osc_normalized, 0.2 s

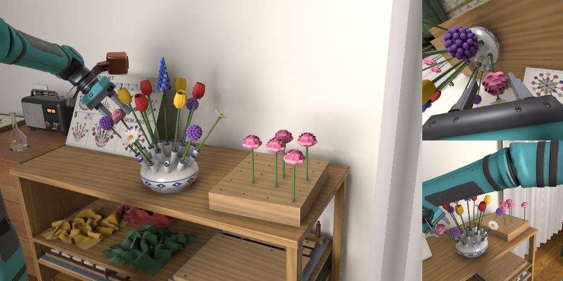R 93 550 207, 61 18 -77, -78 28 -55, 66. Base. Camera 740 -611 570, -28 90 -34, 96 28 -6

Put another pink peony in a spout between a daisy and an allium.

[-0.062, -0.002, 0.133, 0.000, 0.000, 0.000, -0.20, 0.000, 0.000, 0.000]
